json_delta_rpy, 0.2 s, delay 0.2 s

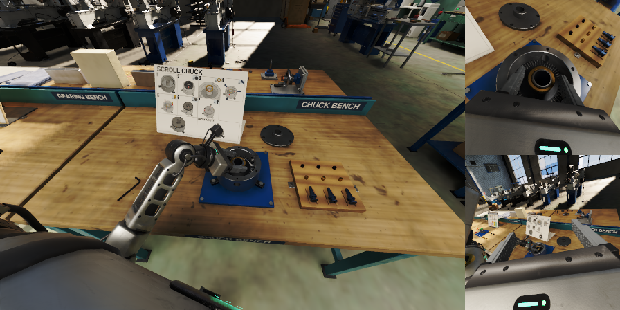R 259 -302 553, 68 73 -7, 73 -69 1, 110. L 453 122 85, 58 -56 -59, -69 -72 0, 68. Base. Head 19 47. Camera 115 26 494, 65 22 -73, 32 -95 0

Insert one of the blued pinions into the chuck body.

{"left": {"position": {"x": 1.1, "y": -0.7, "z": 15.1}}}
